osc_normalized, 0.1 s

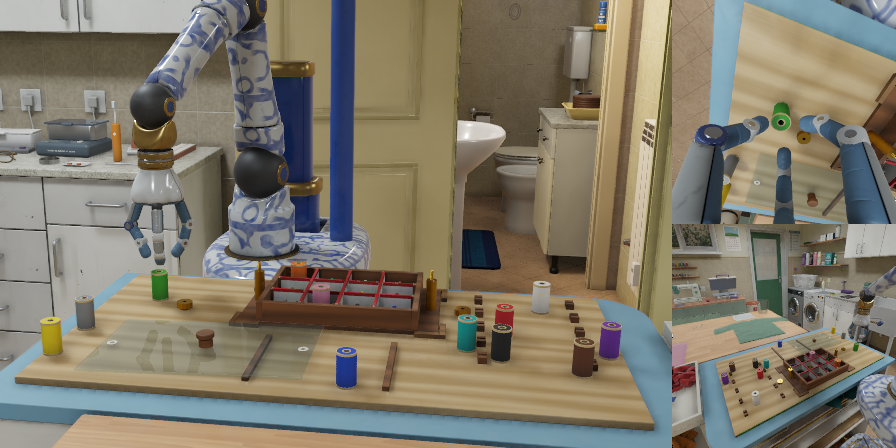R 392 -97 96, 0 0 -100, 20 98 0, 41, tips 0 -28 146, 25 14 147, -25 14 146. Base. Camera 1690 409 501, -96 -15 -25, -15 99 1

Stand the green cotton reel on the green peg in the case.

[0.002, -0.003, -0.009, 0.005, 0.004, -0.005, 0.42, 0.000, 0.000, 0.000, 0.000, 0.000, 0.000, 0.000, 0.000, 0.000, 0.000, 0.000, 0.000]
